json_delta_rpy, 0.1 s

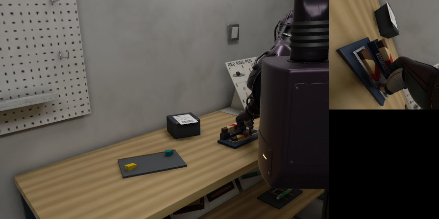R 55 -597 36, -28 -32 -90, 71 -70 3, 8, tips 13 24 105, 13 52 104, 6 38 53, -8 36 47, -18 35 43. Base. Camera 239 553 481, 12 -95 -28, -99 -11 -5

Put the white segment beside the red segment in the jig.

{"arm": {"grip": 0.00, "thumb": {"thumb_x": -1.2, "thumb_y": -6.4, "thumb_z": 1.5}, "index": {"index_x": 0.0, "index_y": 3.9, "index_z": 1.0}}}
